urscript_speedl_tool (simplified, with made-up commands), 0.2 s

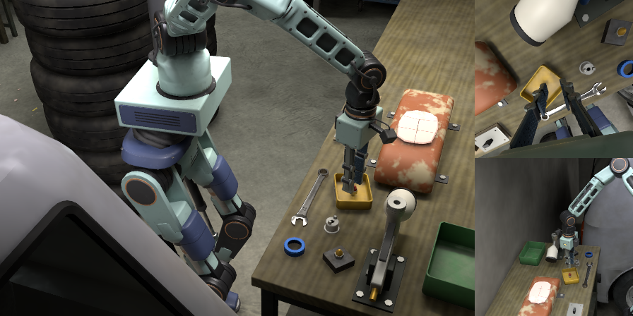R 236 817 970, 1 100 -1, -64 0 -77, 29. Base. Camera 899, -2 61 79, 100 4 0

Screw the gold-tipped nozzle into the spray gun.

speedl(in_tool([0.090, 0.212, -0.011, -0.01, 0.03, 0.64]), a=5)
rq_move(201)
set_base([0.000, 0.000, 0.00])
